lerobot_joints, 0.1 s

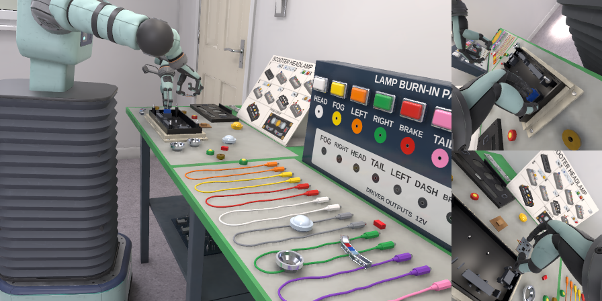R joints 74 47 -74 123 70 -94 106, 436 -50 130, -5 -1 -100, 96 29 -5, 17, tips 14 18 91, 14 60 92, 5 37 56. L joints 61 69 -80 126 79 -38 5, 356 128 58, 0 -1 -100, -23 97 -1, 23, tips 12 -21 104, 18 -56 105, 4 -57 105. Torso joints 246. Base. Camera 369 -1379 381, 15 94 -31, 99 -13 7
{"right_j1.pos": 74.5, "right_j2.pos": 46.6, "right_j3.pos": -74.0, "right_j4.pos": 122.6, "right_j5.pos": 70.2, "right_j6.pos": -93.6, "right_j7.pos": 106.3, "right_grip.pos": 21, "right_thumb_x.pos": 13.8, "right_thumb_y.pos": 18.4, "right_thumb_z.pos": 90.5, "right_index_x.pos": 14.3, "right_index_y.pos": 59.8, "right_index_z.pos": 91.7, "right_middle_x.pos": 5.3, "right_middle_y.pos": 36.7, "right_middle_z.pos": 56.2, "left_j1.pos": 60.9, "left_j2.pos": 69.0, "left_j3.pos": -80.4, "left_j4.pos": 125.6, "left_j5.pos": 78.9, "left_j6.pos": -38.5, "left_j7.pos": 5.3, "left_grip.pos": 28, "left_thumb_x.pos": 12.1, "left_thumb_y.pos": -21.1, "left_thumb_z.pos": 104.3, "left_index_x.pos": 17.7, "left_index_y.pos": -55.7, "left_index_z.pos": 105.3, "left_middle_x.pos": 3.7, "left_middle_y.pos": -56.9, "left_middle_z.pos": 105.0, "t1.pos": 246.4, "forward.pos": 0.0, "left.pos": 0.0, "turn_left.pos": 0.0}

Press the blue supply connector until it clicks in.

{"right_j1.pos": 72.3, "right_j2.pos": 48.0, "right_j3.pos": -74.5, "right_j4.pos": 123.4, "right_j5.pos": 67.8, "right_j6.pos": -92.3, "right_j7.pos": 105.6, "right_grip.pos": 3, "right_thumb_x.pos": 14.1, "right_thumb_y.pos": 21.2, "right_thumb_z.pos": 90.0, "right_index_x.pos": 14.8, "right_index_y.pos": 56.0, "right_index_z.pos": 90.5, "right_middle_x.pos": 5.3, "right_middle_y.pos": 36.7, "right_middle_z.pos": 56.9, "left_j1.pos": 62.8, "left_j2.pos": 70.2, "left_j3.pos": -79.8, "left_j4.pos": 127.2, "left_j5.pos": 80.2, "left_j6.pos": -40.5, "left_j7.pos": 7.7, "left_grip.pos": 41, "left_thumb_x.pos": 12.2, "left_thumb_y.pos": -19.3, "left_thumb_z.pos": 104.3, "left_index_x.pos": 18.3, "left_index_y.pos": -64.8, "left_index_z.pos": 106.9, "left_middle_x.pos": 3.7, "left_middle_y.pos": -64.3, "left_middle_z.pos": 106.7, "t1.pos": 246.1, "forward.pos": 0.0, "left.pos": 0.0, "turn_left.pos": 0.0}
